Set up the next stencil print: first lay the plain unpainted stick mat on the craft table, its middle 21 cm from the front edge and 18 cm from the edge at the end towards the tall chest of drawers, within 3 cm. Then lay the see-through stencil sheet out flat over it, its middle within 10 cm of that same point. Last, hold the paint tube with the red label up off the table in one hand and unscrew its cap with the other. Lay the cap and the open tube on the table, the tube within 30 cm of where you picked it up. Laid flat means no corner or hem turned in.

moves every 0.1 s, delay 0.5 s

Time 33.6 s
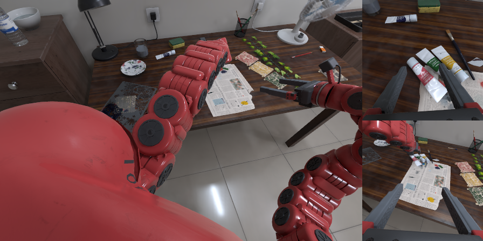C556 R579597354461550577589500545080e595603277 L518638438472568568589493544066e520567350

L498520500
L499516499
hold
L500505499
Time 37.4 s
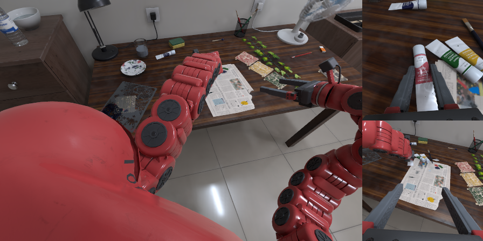C556 R579597354461550577589500545080e595603277 L510651437469568566588493548031e517577352

L500466498
L500462499e502478494
L500469499e502484495
hold
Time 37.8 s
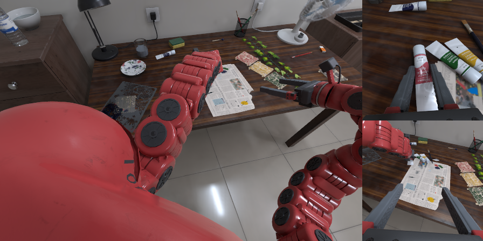C556 R579597354461550577589500545080e595603277 L510647437470568566588493548031e517574352

R500499499
hold
R500499499 L499499499
hold
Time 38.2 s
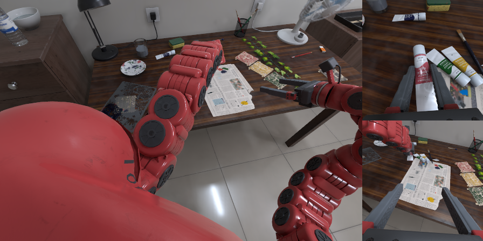C556 R579597354461550577589500545080e595603277 L510637437470569566588493548031e517565351

L500492509504502502500
L499481528509506505500e503523502
L499470544515511508500e501532502
L500463551518514510500
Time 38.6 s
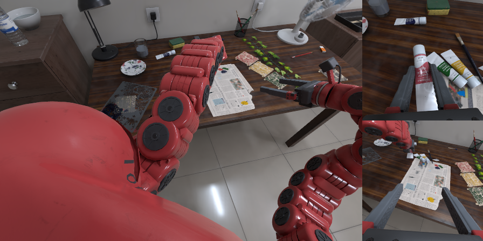C556 R579597354461550577589500545080e595603277 L510636437469568566588493548031e517565350

L503461549520515511500
L507461545520516511500
L512464539519517511500
R500499499 L515465534518518511500
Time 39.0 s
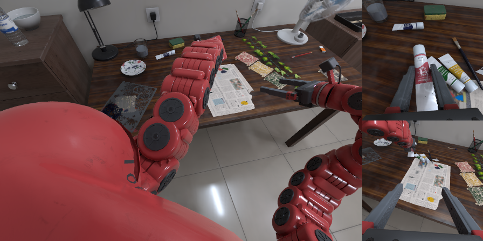C556 R579597354461550577589500545080e595604277 L510631447471561574591494541031e517569351

L516466528518518510500
L518470523517519509500
L518472517516520509500
L518475512515521509500
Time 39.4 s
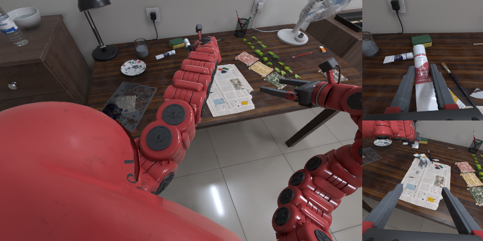C556 R579597354461550577589500545080e595604277 L513619462479541589597499523031e515578353

L517479506514522510500
L515479501513522509500
L513481496512522509500
L509483490511523508500
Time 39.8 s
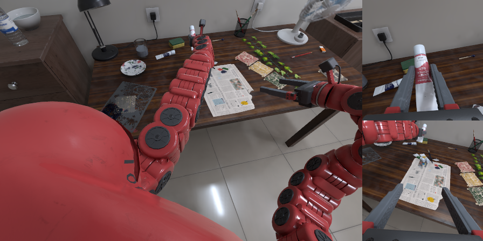C556 R579597354461550577589500545080e595604277 L519609470495522597600507503031e511586355

L505485485510523508500
L501485480510523508500
L497483475510523509500
L492481470510523509500
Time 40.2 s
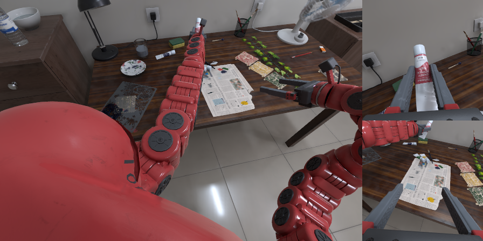C556 R579597354461550577589500546080e595604277 L524603471517509598596519481031e505591354

L488479465511523509500e461504493
L485478462511523509500e458503494
L483478460512522511500e455510495
L482480459512521513500e449518497
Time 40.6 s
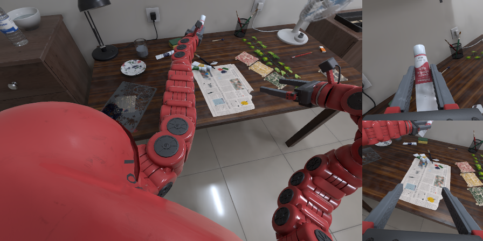C556 R579597354461550577589500545080e595604277 L525599466538502592588529463031e496593352

L484485457512520514500e446524496
L486491456511520515500e444523497
L489498454511519515500e450519497
L491504453510519516500e453515497
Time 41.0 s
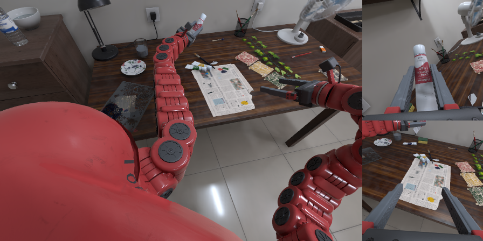C556 R579597354461550577589500545080e595603277 L520592455559497581573544448031e484594349

R489498504498497503465 L492513451510519516500e457515495
R469496512495492507500 L494521447509520516500e460516492
R449494520492487512500 L495529441509520514500
R438492524491485514500 L496532436508520512500
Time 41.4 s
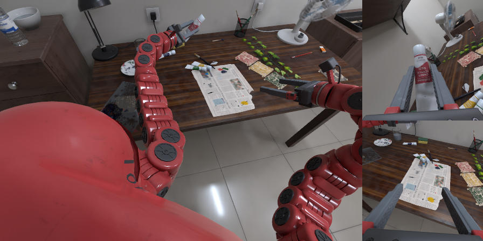C556 R579597354461550577589500546080e595603277 L516589441575500567552562441031e467601347

R435491525490484515500 L497532431508519508500
R435490525490484515500 L497527428507518505500
R436491525490484515500 L497521425508517501500
R436494524490484514500 L496512424508515498500
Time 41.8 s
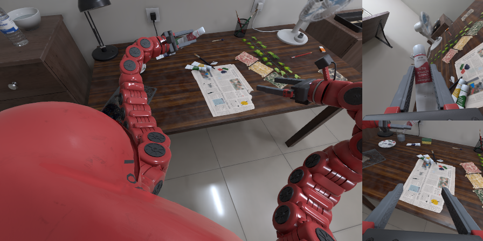C556 R571597358452551571585508552064e594601281 L514595424586508551528576441031e453608343

R438501525493488512500e483480530 L495505436507512496500
R440510526e473493528 L496501458
R451513523499498503500e469503521
R469509515
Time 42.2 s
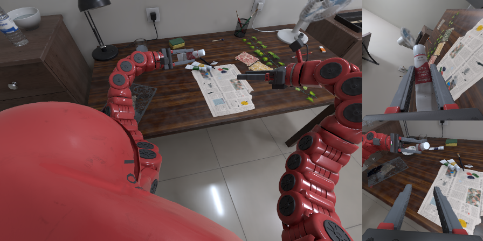C556 R547595368428548551568532566045e590592292 L513606399593511534510583445031e440617333

hold
R497499500 L501498498
hold
hold
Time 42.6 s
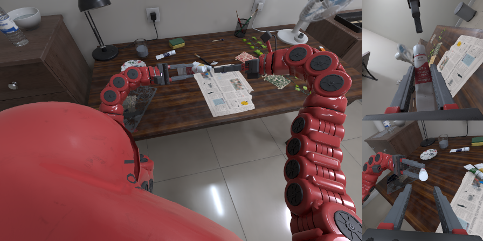C556 R529598376420544541559541570045e583587302 L512607385596507526508585449031e434623324

hold
hold
L501499499
R501498498
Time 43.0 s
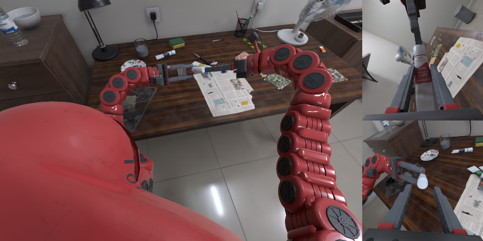C556 R527598377421544542559541570045e580588303 L512607385596507526508585448031e434623324

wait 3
R491503504
R481508509
R476511512
R479509510
R487505506 L501498499
hold
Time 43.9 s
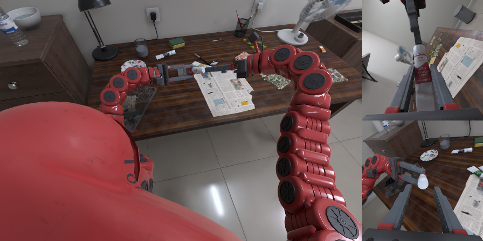C556 R527599378421544542559541569045e580588303 L513607385596507526508585448031e434623324

hold
R500499499500501500494
hold
R500499499500500500494
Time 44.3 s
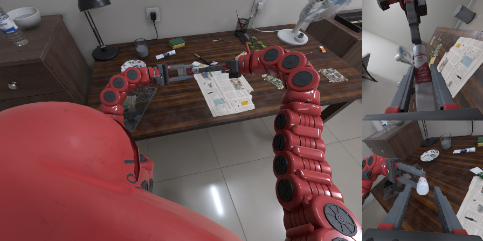C556 R520602381420544542559541570045e575588305 L513607385596507526508585448031e434623324

R500498498500500500494
hold
R500498498501500500494
R500499499501500500494
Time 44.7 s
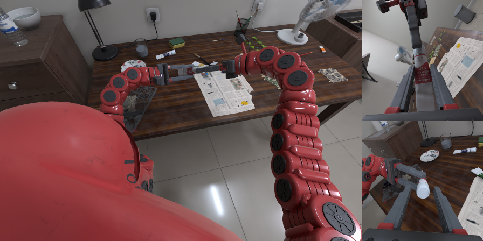C556 R519602382421544542559541569044e574588305 L513607385596507526508585448031e434623324

R500499499
R500498499500500500494
hold
R500498498503498499500
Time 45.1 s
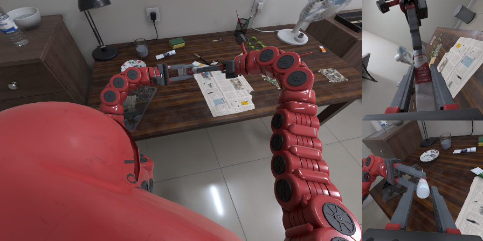C556 R519602382421544542560541569033e574588305 L513607385596507526508585448031e434623324

R500498498518490491500
R500498498535480482494
R500498498549473474500
R500499498555469472500
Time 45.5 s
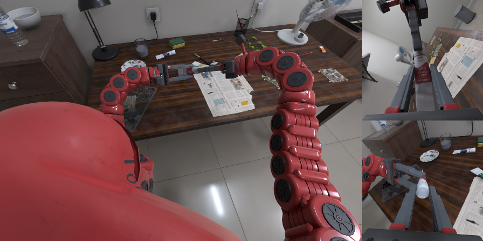C556 R519602382421544542560540569025e574588305 L513607385596507526508585448031e434623324

R500499498556468471500
R501498498556468471500
R501498498557469470500
R500498498557468470500
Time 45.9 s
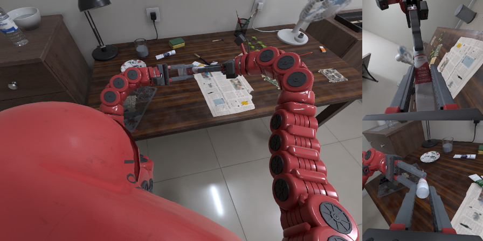C556 R519602382421544542550507586025e574589306 L513606385596506526509585449031e434623324

R500498498556468470500
R500498499556468470500
R501498498556468471500
R501499498556468471500
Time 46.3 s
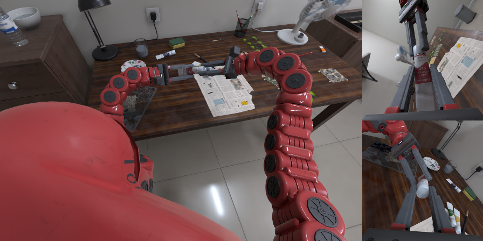C556 R519602382420544542515447584025e573591307 L513606385596506526509585448031e434623324

R501498498556469470500
R501498498557469470500
R500498498557469470500
R501498499557469470500
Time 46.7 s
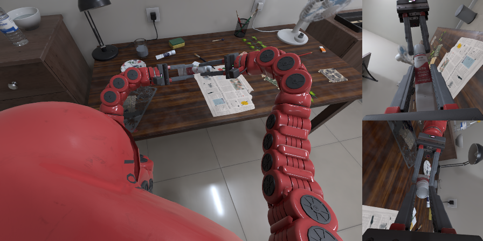C556 R519602382420544542463410523025e573592307 L513606386596506527509585448031e434623324

R501498499557469470500
R501498499556469470500
R500498498556469470500
R500498498557469470500
